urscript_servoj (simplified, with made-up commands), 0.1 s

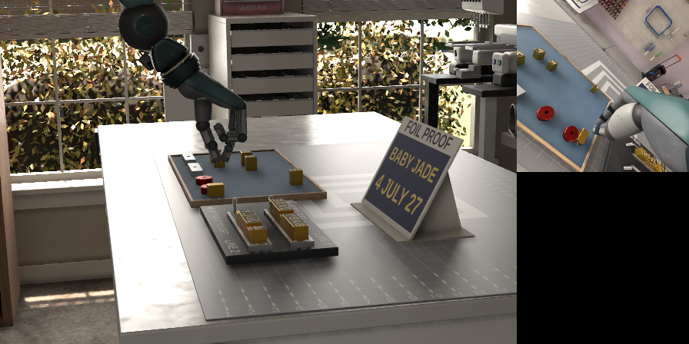R joints 90 66 102 -25 0, 76 -551 80, 0 0 -100, 0 -100 0, 0, tips 15 40 124, 16 54 126, 6 43 74. Torso joints 969. Base. Camera -1258 -361 348, 96 -18 -22, -19 -98 -2
servoj([1.5686, 1.1516, 1.7738, -0.4279, -0.0012])
rq_move(255)
set_thumb([0.015, 0.040, 0.124])
set_index([0.016, 0.054, 0.126])
set_middle([0.006, 0.043, 0.074])
set_torso([0.969])
set_base([0.000, 0.000, 0.0000])

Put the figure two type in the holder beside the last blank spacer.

servoj([1.5698, 1.1556, 1.7812, -0.4512, -0.0006])
rq_move(209)
set_thumb([0.015, 0.022, 0.124])
set_index([0.015, 0.072, 0.126])
set_middle([0.006, 0.044, 0.074])
set_base([0.000, 0.000, -0.0002])
